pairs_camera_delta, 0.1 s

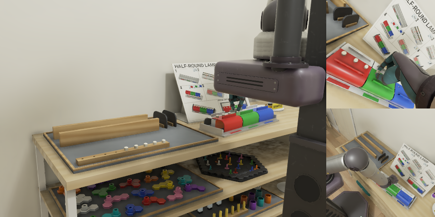R 322 -4 1318, -2 97 23, -64 -19 75, 1, tips 15 35 124, 16 59 126, 6 44 65, -10 42 57, -22 41 52. Base. Camera 369, 1 -98 -22

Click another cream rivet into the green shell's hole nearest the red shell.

position x=+0 y=+9 z=+2 rotation rx=+0.1 ry=+0.0 rz=+0.0 grip=-1 thumb thumb_x=+0 thumb_y=+7 thumb_z=-2 index index_x=+1 index_y=-7 index_z=-3 middle middle_x=+0 middle_y=+0 middle_z=+0 ring ring_x=+0 ring_y=-1 ring_z=+0 little little_x=+0 little_y=+0 little_z=+0 | base forward=+0 left=+0 turn_left=+0.0
